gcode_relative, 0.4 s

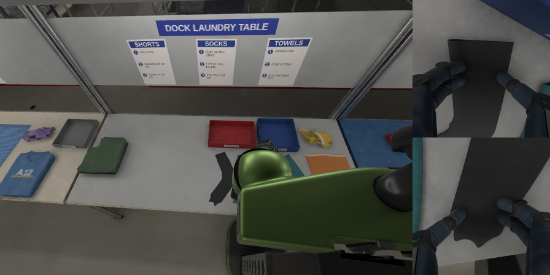R 272 25 18, 0 0 -100, -11 -99 0, 42, tips 0 -30 145, 12 29 146, -12 29 147. L 544 4 18, 0 0 -100, 38 -93 0, 42, tips 0 30 145, 12 -29 146, -12 -29 146. Base. Camera -110 317 1248, 55 10 -83, 11 -99 -5

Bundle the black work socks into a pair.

T1 G91 G1 X0.1 Y-0.2 Z0.2 A0.0 B0.0 C0.0 S35.7
T1 M100 (thumb) 0.0 4.6 0.0
T1 M100 (index) 0.0 -4.9 -0.2
T1 M100 (middle) 0.0 -4.9 -0.3
T2 G91 G1 X0.2 Y0.5 Z-0.1 A0.0 B0.0 C0.0 S36.2
T2 M100 (thumb) 0.0 -4.2 0.0
T2 M100 (index) 0.0 4.8 0.2
T2 M100 (middle) 0.0 4.4 -0.3
